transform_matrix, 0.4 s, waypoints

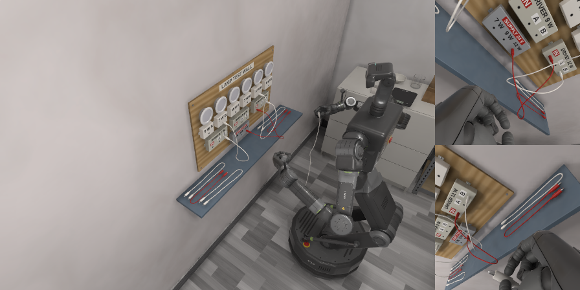R 322 -202 1010, 6 100 -6, 95 -7 -32, 1, tips 18 33 107, 18 55 109, 6 43 72, -10 41 64, -22 40 58. L 320 207 1009, 7 -100 -6, -94 -9 32, 0, tips 17 -37 106, 19 -57 108, 6 -43 74, -10 -40 66, -22 -39 59. Base. Camera -166 1303 2149, 49 -55 -68, -77 -63 -5
right matrix: 0.320 0.946 0.059 0.322 0.038 -0.074 0.997 -0.202 0.947 -0.317 -0.060 1.010; gripper: 0.001; thumb: 0.018 0.033 0.107; index: 0.018 0.055 0.109; middle: 0.006 0.043 0.072; ring: -0.010 0.041 0.064; little: -0.022 0.040 0.058
left matrix: 0.328 -0.942 0.071 0.320 -0.033 -0.087 -0.996 0.207 0.944 0.324 -0.060 1.009; gripper: 0.000; thumb: 0.017 -0.037 0.106; index: 0.019 -0.057 0.108; middle: 0.006 -0.043 0.074; ring: -0.010 -0.040 0.066; little: -0.022 -0.039 0.059
base: 0.000 0.000 0.000

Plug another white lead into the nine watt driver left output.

right matrix: 0.320 0.946 0.059 0.322 0.038 -0.075 0.996 -0.202 0.947 -0.316 -0.060 1.010; gripper: 0.000; thumb: 0.018 0.035 0.106; index: 0.019 0.052 0.108; middle: 0.006 0.043 0.073; little: -0.021 0.040 0.059
left matrix: 0.328 -0.942 0.071 0.320 -0.033 -0.087 -0.996 0.207 0.944 0.325 -0.059 1.009; index: 0.018 -0.056 0.107; middle: 0.007 -0.044 0.074; ring: -0.010 -0.040 0.067; little: -0.021 -0.039 0.059
